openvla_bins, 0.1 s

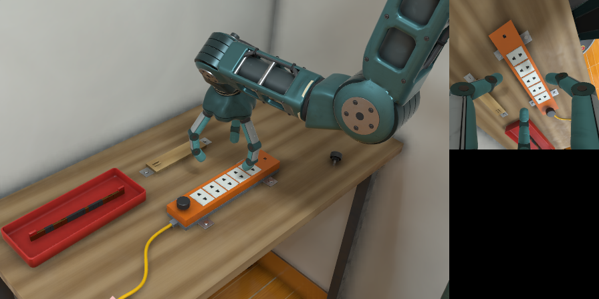R 6 3 1054, -3 81 59, -27 56 -78, 85, tips 0 -51 153, 44 25 153, -44 25 153. Base. Camera 733, 5 -79 -61

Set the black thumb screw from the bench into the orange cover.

129 127 128 128 131 130 146 128 128 128 127 128 128 128 128 128 128 128 128
